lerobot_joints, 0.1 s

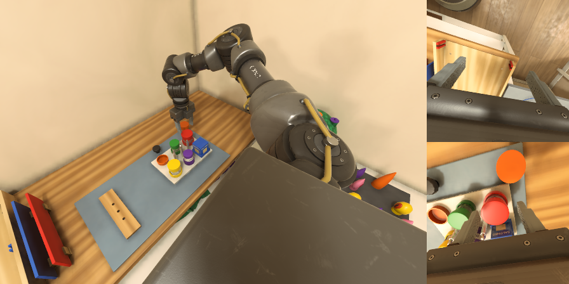R joints 102 48 -125 80 -65 13 -53, 556 -467 915, 0 0 -100, -9 -100 0, 67. L joints -8 123 4 132 -64 20 140, 333 476 1081, 0 0 -100, 0 100 0, 110. Torso joints 762. Base. Head -54 48. Camera 96 -64 1456, 39 -55 -74, -81 -58 0
{"right_j1.pos": 102.0, "right_j2.pos": 47.6, "right_j3.pos": -125.4, "right_j4.pos": 79.7, "right_j5.pos": -65.2, "right_j6.pos": 12.6, "right_j7.pos": -52.6, "right_grip.pos": 61, "left_j1.pos": -8.1, "left_j2.pos": 122.7, "left_j3.pos": 4.4, "left_j4.pos": 131.8, "left_j5.pos": -63.8, "left_j6.pos": 20.4, "left_j7.pos": 140.3, "left_grip.pos": 100, "t1.pos": 761.8, "forward.pos": 0.0, "left.pos": 0.0, "turn_left.pos": 0.0, "pan.pos": -54.3, "tilt.pos": 47.7}

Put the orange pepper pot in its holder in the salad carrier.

{"right_j1.pos": 100.3, "right_j2.pos": 42.5, "right_j3.pos": -127.6, "right_j4.pos": 64.4, "right_j5.pos": -65.1, "right_j6.pos": 19.7, "right_j7.pos": -61.2, "right_grip.pos": 59, "left_j1.pos": -8.3, "left_j2.pos": 122.8, "left_j3.pos": 4.5, "left_j4.pos": 131.7, "left_j5.pos": -63.8, "left_j6.pos": 20.4, "left_j7.pos": 140.3, "left_grip.pos": 100, "t1.pos": 761.7, "forward.pos": 0.0, "left.pos": 0.0, "turn_left.pos": 0.0, "pan.pos": -54.2, "tilt.pos": 47.7}
